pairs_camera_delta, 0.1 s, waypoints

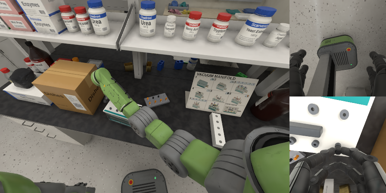R -207 5 783, 4 40 91, -99 -12 10, 7, tips 18 -10 145, 18 13 146, -18 5 145, -18 -5 145. L -440 673 732, 29 62 73, 12 -78 62, 126, tips 18 74 147, 18 -74 147, -18 -74 147, -18 74 147. Base. Head -8 51. Camera 1686, 0 -62 -78

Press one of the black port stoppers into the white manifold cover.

R: position x=+0 y=-2 z=-2 rotation rx=+0.0 ry=-0.1 rz=+0.7 grip=-7 thumb thumb_x=+0 thumb_y=+24 thumb_z=-13 index index_x=+0 index_y=-33 index_z=-19 middle middle_x=+0 middle_y=-29 middle_z=-20 ring ring_x=+0 ring_y=+30 ring_z=-20 | L: position x=+1 y=+0 z=-1 rotation rx=-0.2 ry=+0.1 rz=-0.2 ring ring_x=+0 ring_y=+0 ring_z=+0 | base forward=-1 left=+0 turn_left=+0.0
